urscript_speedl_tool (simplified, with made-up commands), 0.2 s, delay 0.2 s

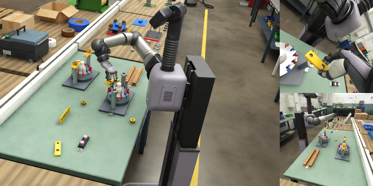R -67 801 1444, -1 100 0, 78 1 -63, 21, tips 13 21 105, 20 55 106, 5 56 105, -9 36 47. Base. Camera 1000, 6 51 86, 99 -11 0

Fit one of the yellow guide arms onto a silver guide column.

speedl(in_tool([0.011, 0.013, 0.054, 0.00, 0.01, -0.60]), a=5)
rq_move(233)
set_thumb([0.000, 0.000, 0.000])
set_index([0.000, 0.000, 0.000])
set_middle([0.000, 0.000, 0.000])
set_ring([0.000, 0.000, 0.000])
set_base([0.000, 0.000, 0.00])
